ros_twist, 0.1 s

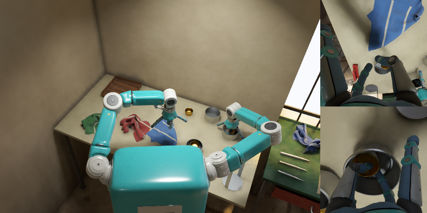R 473 -459 35, 9 -8 -99, -76 64 -12, 9, tips 0 -11 122, 86 0 117, 0 11 122, -86 0 117. L 397 -72 198, 0 0 -100, 98 18 0, 13, tips 0 13 123, 96 0 109, 0 -13 123, -96 0 109. Base. Camera -710 22 1460, 71 -3 -71, -4 -100 0

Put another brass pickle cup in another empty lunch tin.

right_twist: {linear: {x: 0.000, y: 0.000, z: 0.000}, angular: {x: 0.00, y: 0.00, z: 0.00}}
right_gripper: {position: 0.015}
right_thumb: {thumb_x: 0.000, thumb_y: 0.000, thumb_z: 0.000}
right_index: {index_x: 0.021, index_y: 0.000, index_z: -0.014}
right_middle: {middle_x: 0.000, middle_y: 0.000, middle_z: 0.000}
right_ring: {ring_x: -0.021, ring_y: 0.000, ring_z: -0.014}
left_twist: {linear: {x: 0.000, y: 0.000, z: 0.000}, angular: {x: 0.00, y: 0.00, z: 0.00}}
left_gripper: {position: 0.012}
left_thumb: {thumb_x: 0.000, thumb_y: 0.000, thumb_z: 0.000}
left_index: {index_x: 0.000, index_y: 0.000, index_z: 0.000}
left_middle: {middle_x: 0.000, middle_y: 0.000, middle_z: 0.000}
left_ring: {ring_x: 0.000, ring_y: 0.000, ring_z: 0.000}
cmd_vel: {linear: {x: 0.000, y: 0.000}, angular: {z: 0.00}}
